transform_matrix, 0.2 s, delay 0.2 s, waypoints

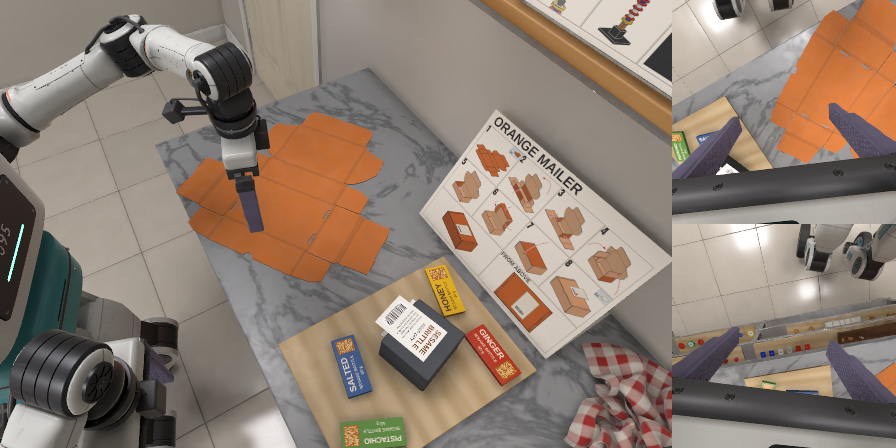R 347 -272 1046, 0 0 -100, 0 100 0, 128. L 500 93 1064, 0 0 -100, 0 100 0, 128. Base. Camera 557 -430 1694, 10 56 -82, 98 -18 0
right matrix: -1.000 0.000 0.000 0.347 0.000 1.000 0.002 -0.272 0.000 0.002 -1.000 1.046; gripper: 0.128
left matrix: -1.000 -0.001 -0.003 0.500 -0.001 1.000 0.003 0.093 0.003 0.003 -1.000 1.064; gripper: 0.128
base: 0.000 0.000 0.000

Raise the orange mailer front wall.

right matrix: -1.000 0.000 0.000 0.347 0.000 1.000 0.000 -0.272 0.000 0.000 -1.000 1.046
left matrix: -1.000 -0.001 0.000 0.499 -0.001 1.000 0.000 0.094 0.000 0.000 -1.000 1.065
base: 0.003 0.000 -0.012
